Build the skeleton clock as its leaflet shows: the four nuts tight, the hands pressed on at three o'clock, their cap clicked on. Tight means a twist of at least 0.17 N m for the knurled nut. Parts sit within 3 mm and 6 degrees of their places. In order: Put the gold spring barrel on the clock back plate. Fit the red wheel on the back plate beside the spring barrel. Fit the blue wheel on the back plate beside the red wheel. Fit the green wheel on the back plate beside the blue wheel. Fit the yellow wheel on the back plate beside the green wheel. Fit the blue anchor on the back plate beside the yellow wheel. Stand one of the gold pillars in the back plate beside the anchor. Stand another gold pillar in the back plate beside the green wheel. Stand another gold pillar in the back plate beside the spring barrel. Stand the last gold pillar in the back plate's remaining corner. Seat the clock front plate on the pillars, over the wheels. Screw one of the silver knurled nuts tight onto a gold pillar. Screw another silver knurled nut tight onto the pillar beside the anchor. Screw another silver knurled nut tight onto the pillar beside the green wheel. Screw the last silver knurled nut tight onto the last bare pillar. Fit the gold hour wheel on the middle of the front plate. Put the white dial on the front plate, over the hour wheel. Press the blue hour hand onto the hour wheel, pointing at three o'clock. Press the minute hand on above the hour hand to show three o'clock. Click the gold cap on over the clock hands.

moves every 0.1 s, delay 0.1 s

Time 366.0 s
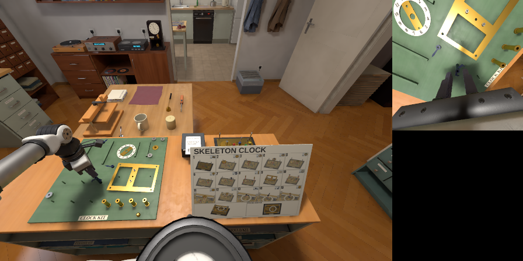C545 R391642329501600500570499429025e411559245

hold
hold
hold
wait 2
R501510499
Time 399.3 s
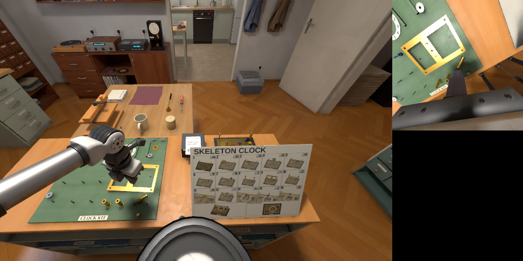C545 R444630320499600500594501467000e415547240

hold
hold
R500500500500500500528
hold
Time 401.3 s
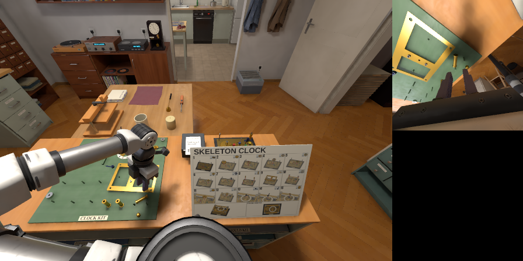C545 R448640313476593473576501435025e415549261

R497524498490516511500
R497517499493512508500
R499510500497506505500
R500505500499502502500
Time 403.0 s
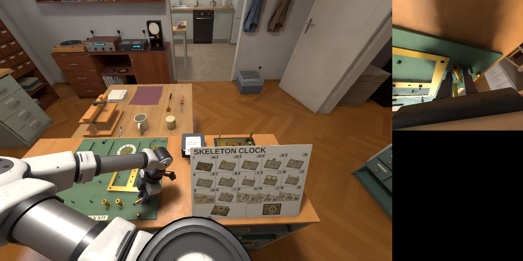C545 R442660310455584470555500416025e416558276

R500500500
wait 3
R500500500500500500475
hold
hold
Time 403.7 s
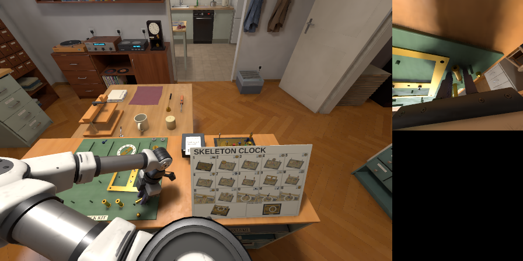C545 R442661310455584470555500416025e416558276

hold
hold
hold
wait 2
R501491501503500497500e497495486
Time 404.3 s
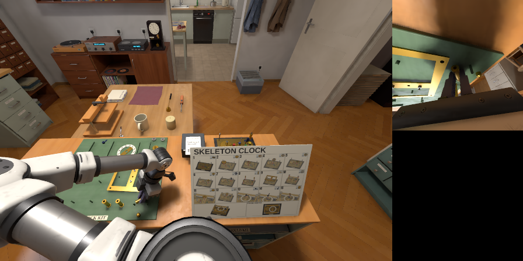C545 R442661310455584470555500416011e416558276

R502483502505500493500
R504480504508500488500
R507483508510500485500
R510488513511499483500
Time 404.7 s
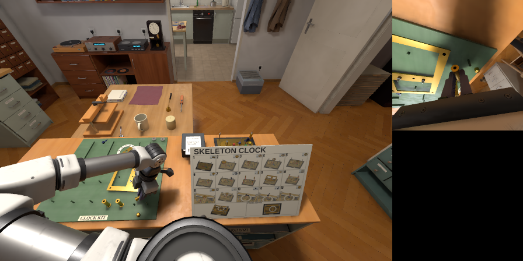C545 R443654311465591478555500416011e414554267

R512493517511499483500
R513498520511500483500
R514500521511500484500
R514501521511500484500
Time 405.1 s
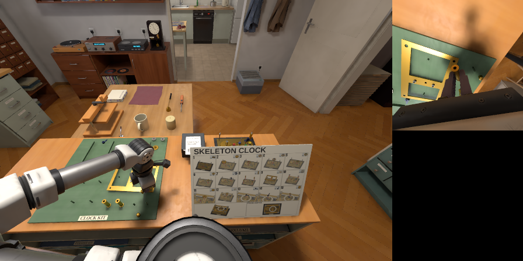C545 R449652319491599494555500416011e412558251

R514500521511500483500
R514500520512499483500
R514500520512499483500
R514499521511500483500
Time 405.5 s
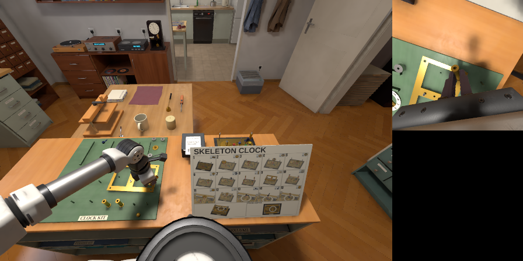C545 R454652328514598510556501417011e410568243

R514498521511500483500
R514499520511500484500
R514498520511499484500
R514498520511499483500
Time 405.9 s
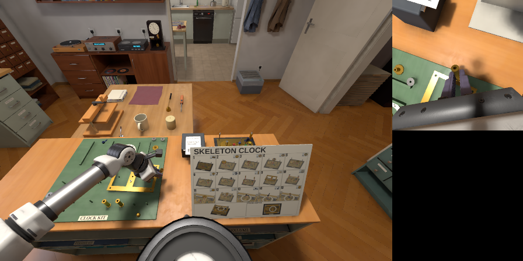C545 R460652335534591523556500417011e410577239

R514498520511500483500
R513499520512500483500
R512501519512500483500
R510506515511499483500
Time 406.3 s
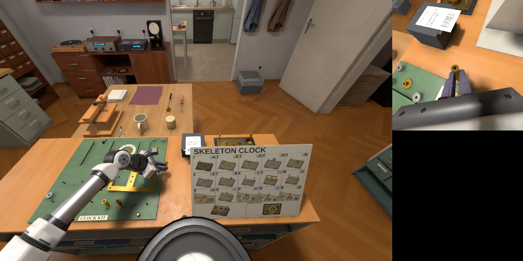C545 R465651343554575537556500417011e412593235

R508510512511499484500
R505513507509500487500
R503513504507500490500
R501509501
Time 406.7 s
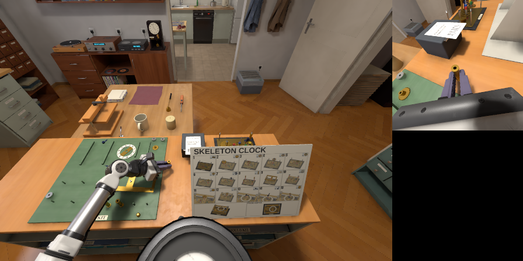C545 R468656347569555547556500417011e420615230

R501504500
hold
R500500500500500500500
hold
R500502500
R500505500
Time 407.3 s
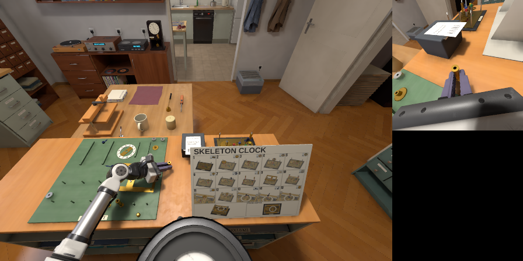C545 R468657348569554548557500418011e421617230

R500506500
R500506500
R500504500
hold
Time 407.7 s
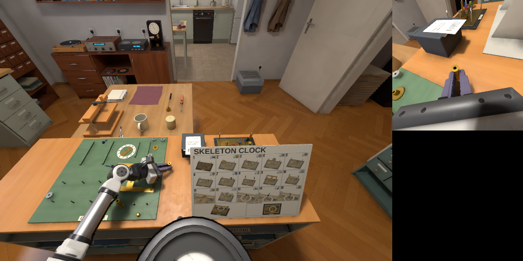C545 R468660348569554548557500418011e422618230

hold
R500500500500500500514
hold
hold
hold
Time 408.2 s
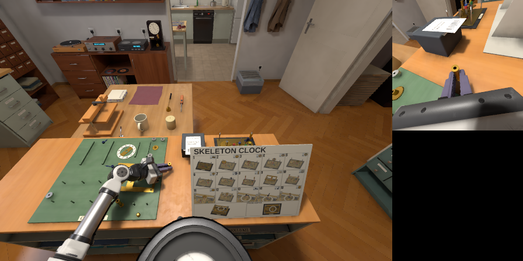C545 R468660348569554548557500418021e422618230

hold
hold
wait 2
R500489499500500500503
R500478499499500501500
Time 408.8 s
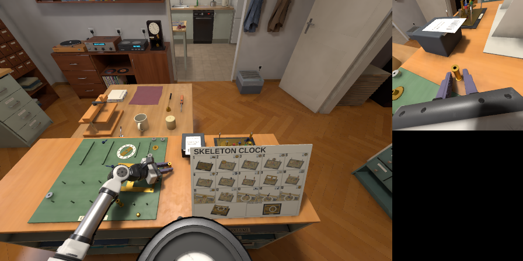C545 R468660348569554548557500418025e422618230

R499471499497499504500e489477503
R499472499493498509500e483463509
R498478499487497516500e476441519
R497486498481496522500e475424534
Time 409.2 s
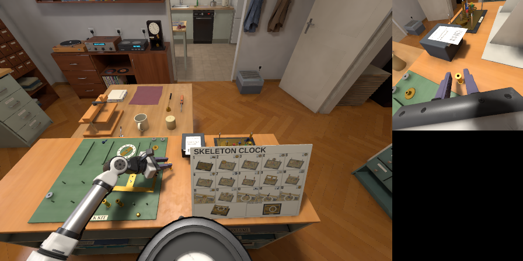C545 R468648347561567543559499419028e414602234

R497490498479495525500e482421546
R499492498479495526500
R501494500479495526500
R503497501479495525500
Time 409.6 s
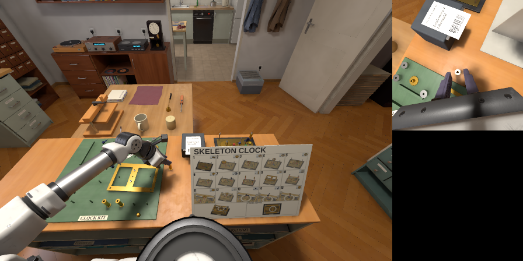C545 R467644347533591525564498423028e410578248

R502503501480495524500
R500508499483496521500
R499507500489497513500
R500504500
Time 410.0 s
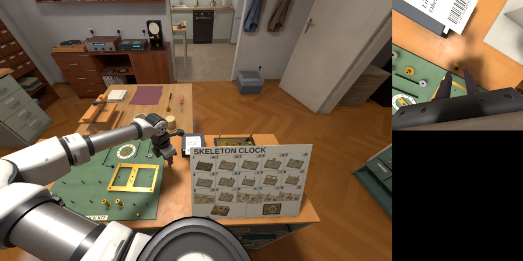C545 R468645347502600501569500428028e415558275

R500502500499500501500
hold
hold
hold
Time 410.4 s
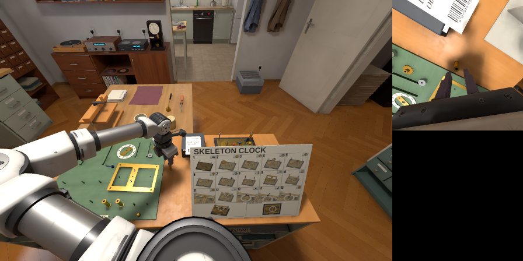C545 R468646347500600499570500428028e417558279

hold
R500511501501500501500
R500522503
R501525503
R501520502
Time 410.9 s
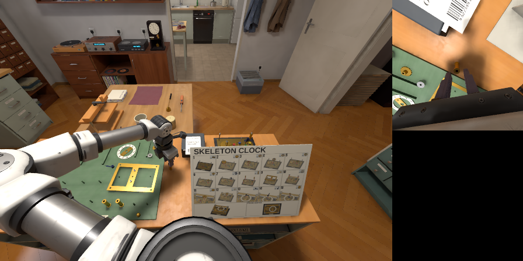C545 R468652348499600500570501428028e417561281

R500511500
hold
R500500500
hold
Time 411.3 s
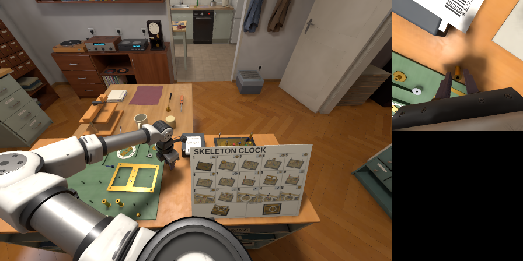C545 R468656348499600500570501428028e417563282

R500500500500500500472
R500500500
hold
hold
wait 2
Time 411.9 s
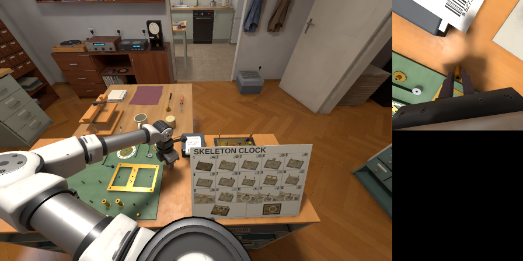C545 R468656348499600500570501428015e417563282

hold
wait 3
R500487500
R500473500
R502459501
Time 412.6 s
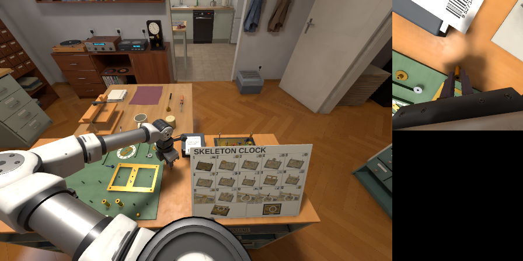C545 R468652348499600500570501428015e417562281

R506452503
R516453507
R527461512500499500500
R539477516
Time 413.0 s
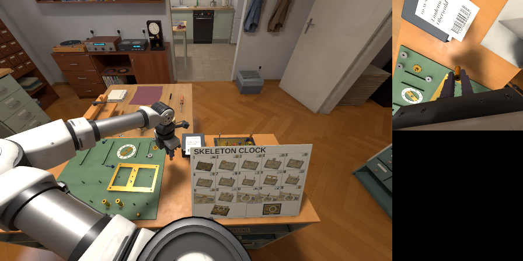C545 R474632351499600501570501429015e421550282

R547491516
R553499514
R555500511
R555500509
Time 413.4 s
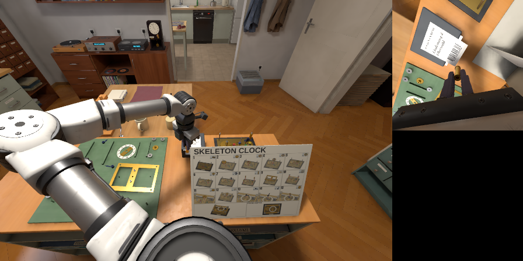C545 R495630357499600501571501429015e430549299

R554500507
R555500506500500500500
R555500506
R555500506501499500500
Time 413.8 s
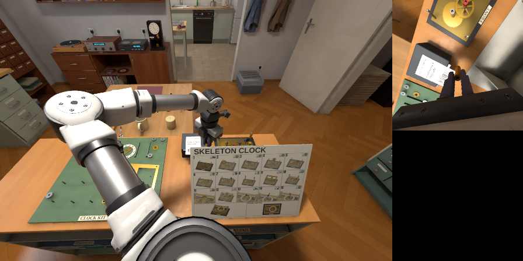C545 R515630360499600501571501429015e440549310

R555500506
R555500505
R555500505500500500500
R555500505
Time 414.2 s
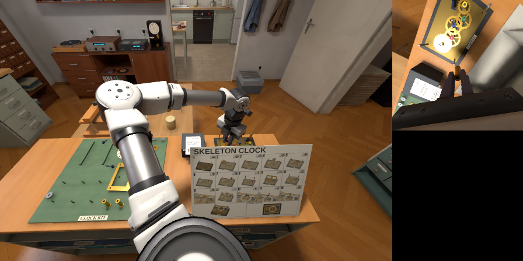C545 R538630362499600501571502430015e457550323

R555500505
R555500505
R554500505501499500500
R550502504
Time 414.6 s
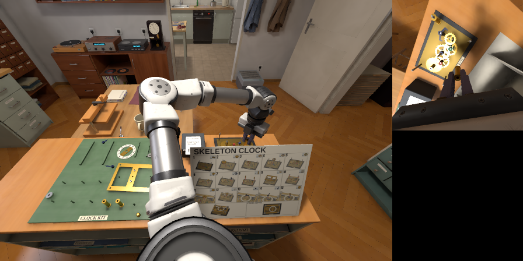C545 R561630364499600501571502430015e476553332

R543504504
R529508503
R516511502
R507510501
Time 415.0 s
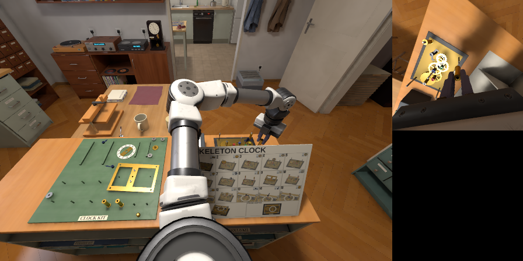C545 R576632366498600502572502431015e493556336

R503506500
hold
hold
hold
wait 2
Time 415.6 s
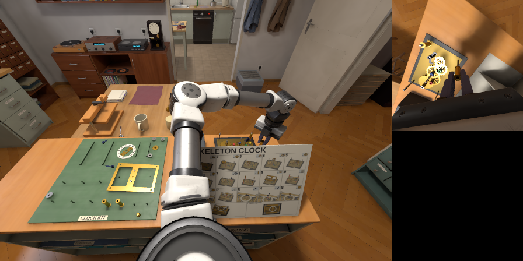C545 R578634366499600502572502431015e495558336

R500501500
R500503500499500500500
R500506500
R500506500
R500506500
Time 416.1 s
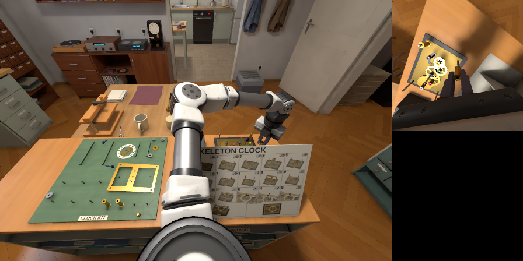C545 R578636366499600501572502431015e495558336

R500506500
R500506500
R500506500
R500506501
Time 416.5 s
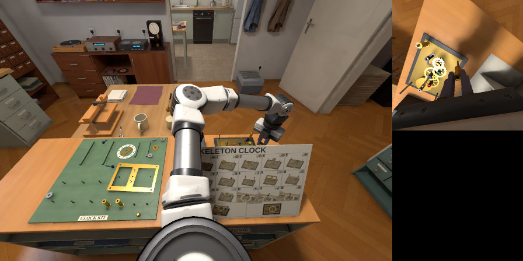C545 R578638366499600501572502431015e495560337

R500506501
R500504500
R500502500
hold
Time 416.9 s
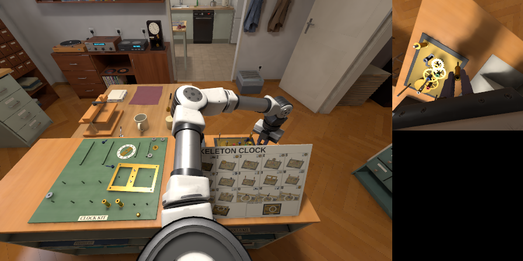C545 R578641366499600501572502431015e495561337

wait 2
R500507500
R500514500
R500520500
R500521500
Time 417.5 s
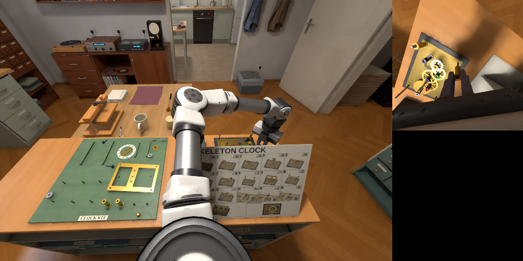C545 R578643366499600501572502431015e496562337

R500519500
R500514500
R500509500
R500505500
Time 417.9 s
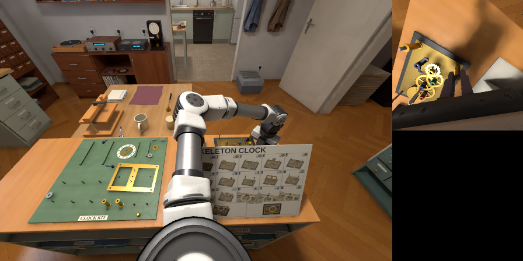C545 R578651366499600501572502431014e496566338

hold
hold
hold
R500500501500500500511
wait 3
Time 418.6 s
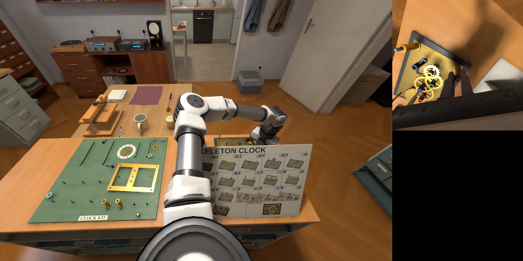C545 R578652366499600501572502431014e497567338

R500500500
hold
hold
hold
R500486500500500500503
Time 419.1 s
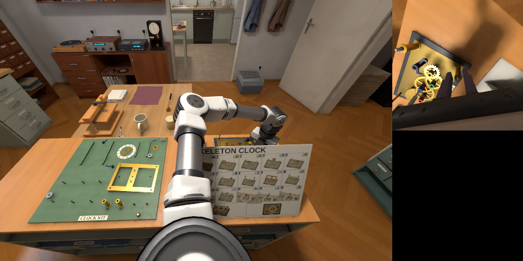C545 R578652366499600501572502431025e497567338

R498472500
R488460499
R476458497500501500500
R460467497
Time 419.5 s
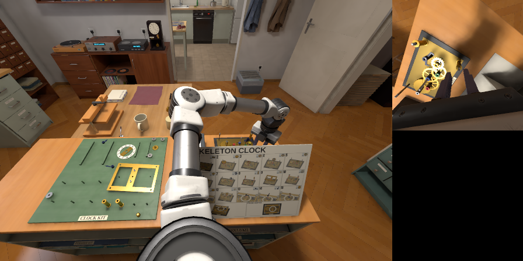C545 R573638366499600502572502430028e490559336

R449482496
R443494496
R442500496499501500500
R442502496
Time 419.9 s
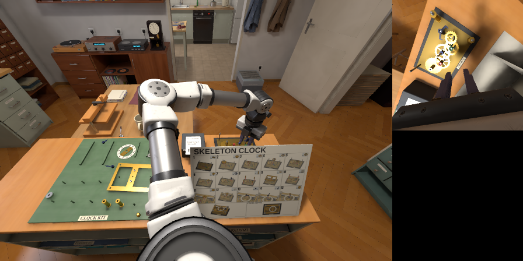C545 R551634364499600502571502430028e470553330

R442502496
R442502497
R441502497500501500500
R441502496
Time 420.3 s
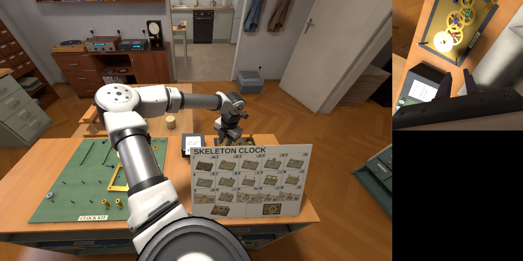C545 R530634362499600501571501429028e455552323

R442502496
R443503495
R443503494499501500500
R442503492e466504462
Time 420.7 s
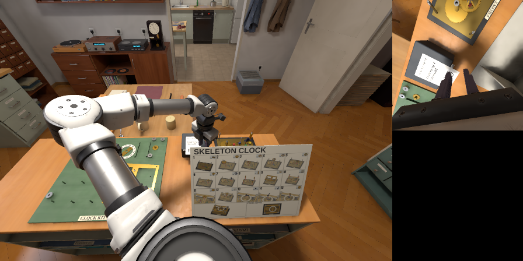C545 R505635360499600501570501429028e439551309

R443502489
R444502486500500500500
R444502484500501500500
R445503481
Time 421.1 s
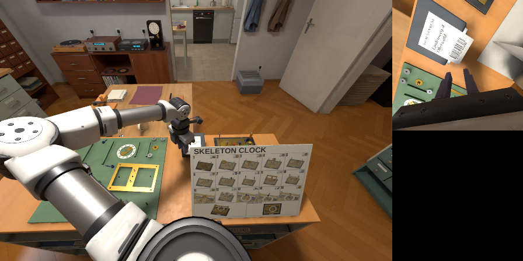C545 R482636355500600501569501428028e425552293

R447503478
R449503473
R451502469500501500500
R454502465
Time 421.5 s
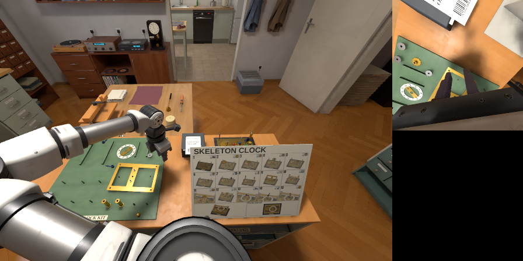C545 R460637345500600501569501427028e417551273

R457502462
R460502459
R462502456
R464503455499501500500
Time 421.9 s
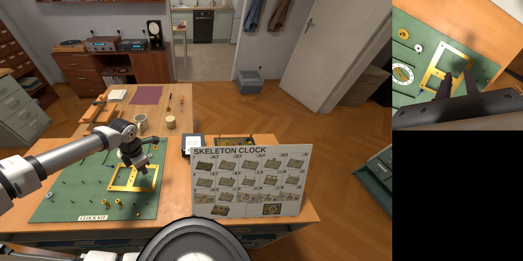C545 R442638329500600501568501427028e413551251

R464503455
R467503458
R471504463500500500500
R480508474
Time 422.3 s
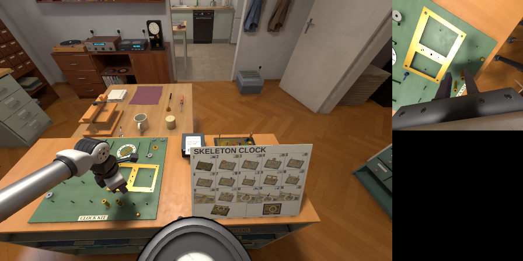C545 R428639311500600500567500426028e416550229

R488511485
R494509493
R497505497
hold
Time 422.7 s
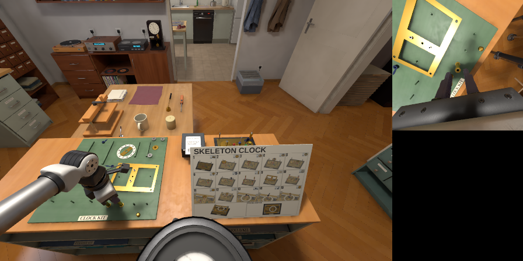C545 R423643304500600500567500426028e418551221

hold
R500500500
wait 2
R500512500500501501500
R500523500
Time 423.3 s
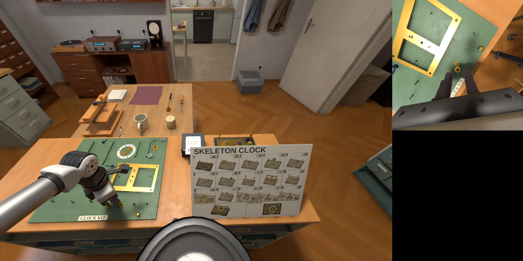C545 R423643304500600500567500426028e418552221

R500525500500500501500
R500518500
R500510500
hold
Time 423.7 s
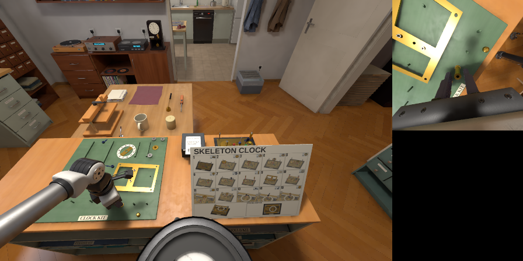C545 R423653304499600500567501426028e416556223

hold
hold
R500500500500500500472
hold
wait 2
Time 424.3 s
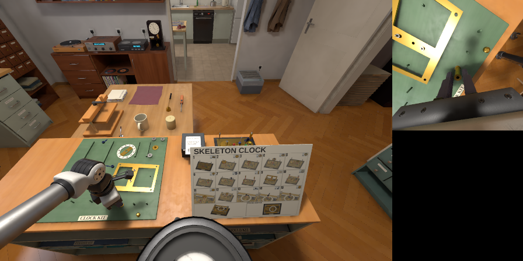C545 R423653304499600500567501426016e416556223

hold
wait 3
R500487500
R500472500
R501457500
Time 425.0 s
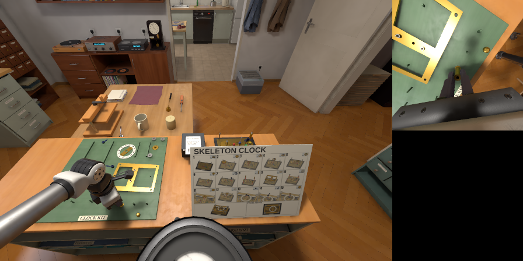C545 R423651304499600500567501426015e416555222

R505452503e507485492
R515458516e499497505
R526471529500499500500e492501524
R534486538e490498543
